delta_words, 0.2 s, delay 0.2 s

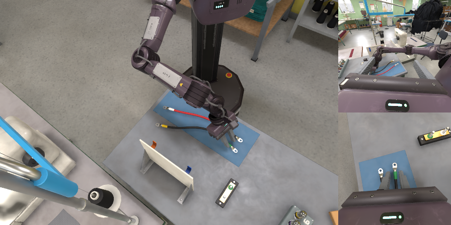R 154 929 349, 35 85 -39, -75 0 -66, 24. L 235 541 701, -82 29 -49, -48 11 87, 110. Base. Camera 965, -8 88 47, 100 9 0

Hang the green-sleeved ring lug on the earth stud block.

R down 16 near 1 tipaway 0 L right 0 B500500500
